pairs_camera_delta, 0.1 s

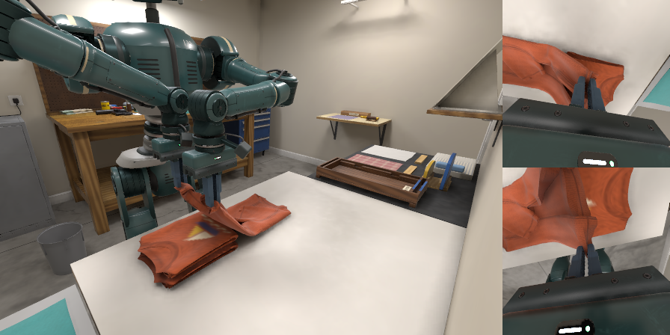R -188 37 637, -2 94 35, -71 24 -67, 7. L -88 73 548, -1 93 36, -70 25 -67, 8. Base. Camera 430, 1 -94 -35

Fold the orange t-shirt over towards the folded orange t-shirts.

R: position x=-13 y=+12 z=-5 rotation rx=+0.0 ry=+0.0 rz=+0.1 grip=-1 | L: position x=-12 y=+12 z=-4 rotation rx=-0.2 ry=-0.1 rz=+0.0 grip=-2 | base forward=+0 left=+0 turn_left=+0.0
